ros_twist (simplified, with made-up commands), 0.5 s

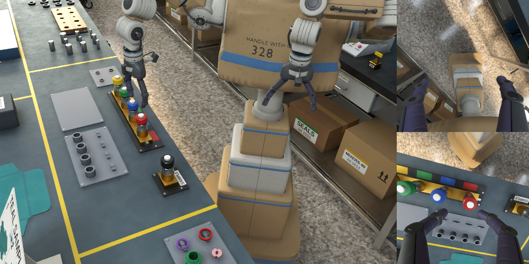R 292 -452 155, 0 0 -100, 69 72 0, 58, tips 0 -38 146, 0 36 147. L 282 31 193, 0 0 -100, 0 -100 0, 126, tips 0 75 146, 0 -74 147. Base. Camera 1257 -131 828, -77 -9 -63, -15 99 4

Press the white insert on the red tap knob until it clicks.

right_twist: {linear: {x: 0.000, y: 0.000, z: 0.142}, angular: {x: 0.00, y: 0.00, z: 0.00}}
right_gripper: {position: 0.060}
right_thumb: {thumb_x: 0.000, thumb_y: 0.000, thumb_z: 0.000}
right_index: {index_x: 0.000, index_y: 0.000, index_z: 0.000}
left_twist: {linear: {x: -0.001, y: 0.001, z: 0.000}, angular: {x: 0.00, y: 0.00, z: 0.00}}
left_gripper: {position: 0.126}
left_thumb: {thumb_x: 0.000, thumb_y: 0.000, thumb_z: 0.000}
left_index: {index_x: 0.000, index_y: 0.000, index_z: 0.000}
cmd_vel: {linear: {x: 0.000, y: 0.000}, angular: {z: 0.000}}
